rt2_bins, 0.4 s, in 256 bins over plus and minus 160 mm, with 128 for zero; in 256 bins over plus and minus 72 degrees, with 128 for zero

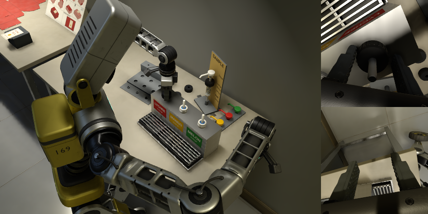R 449 -340 243, 0 0 -100, -96 -29 0, 50. L 402 170 168, 0 1 -100, 44 90 1, 54. Base. Camera -2 -694 1062, 28 64 -72, 92 -40 0

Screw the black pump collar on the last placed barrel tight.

0 128 128 128 128 128 128 140 128 128 128 128 128 211 129 128 128 128
